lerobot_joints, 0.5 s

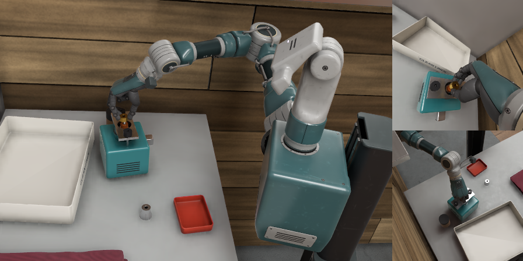R joints 125 72 -120 117 -102 59 -138, 520 -258 187, 0 2 -100, 99 12 0, 16, tips 15 29 124, 24 60 126, 6 60 125, -10 43 56, -22 42 51. Torso joints 622. Base. Camera 183 781 953, 9 -80 -59, -98 -19 11
{"j1.pos": 125.2, "j2.pos": 72.1, "j3.pos": -119.6, "j4.pos": 116.9, "j5.pos": -102.4, "j6.pos": 59.3, "j7.pos": -137.7, "grip.pos": 17, "thumb_x.pos": 14.6, "thumb_y.pos": 29.1, "thumb_z.pos": 124.4, "index_x.pos": 24.4, "index_y.pos": 60.1, "index_z.pos": 125.8, "middle_x.pos": 6.0, "middle_y.pos": 60.2, "middle_z.pos": 125.0, "ring_x.pos": -9.9, "ring_y.pos": 42.9, "ring_z.pos": 55.6, "little_x.pos": -21.7, "little_y.pos": 41.5, "little_z.pos": 50.6, "t1.pos": 622.5, "forward.pos": 0.0, "left.pos": 0.0, "turn_left.pos": 0.0}

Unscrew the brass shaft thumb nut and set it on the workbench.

{"j1.pos": 127.6, "j2.pos": 65.0, "j3.pos": -120.3, "j4.pos": 121.3, "j5.pos": -106.0, "j6.pos": 64.7, "j7.pos": -119.7, "grip.pos": 1, "thumb_x.pos": 17.6, "thumb_y.pos": 47.1, "thumb_z.pos": 118.4, "index_x.pos": 21.8, "index_y.pos": 48.7, "index_z.pos": 121.6, "middle_x.pos": 5.9, "middle_y.pos": 55.0, "middle_z.pos": 123.0, "ring_x.pos": -10.2, "ring_y.pos": 42.5, "ring_z.pos": 55.9, "little_x.pos": -21.4, "little_y.pos": 41.5, "little_z.pos": 50.7, "t1.pos": 622.2, "forward.pos": 0.0, "left.pos": 0.0, "turn_left.pos": 0.0}
